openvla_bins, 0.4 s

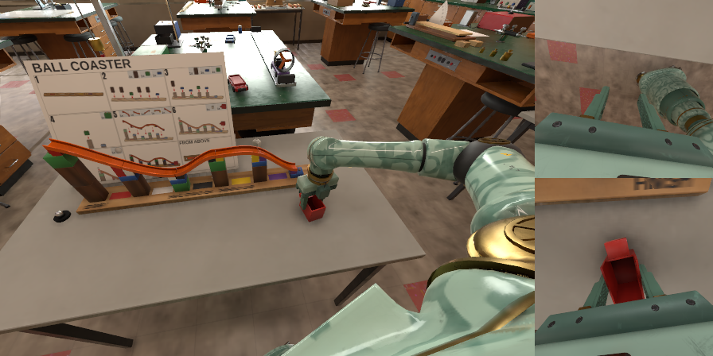R 144 81 655, 0 69 72, 94 -24 23, 49. L -444 236 287, 0 68 73, 100 -5 5, 50. Base. Head -29 46. Camera 1331, 0 -69 -72

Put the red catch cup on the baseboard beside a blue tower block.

128 118 118 128 128 128 84 128 128 128 128 128 128 117 128 128 128 128 128
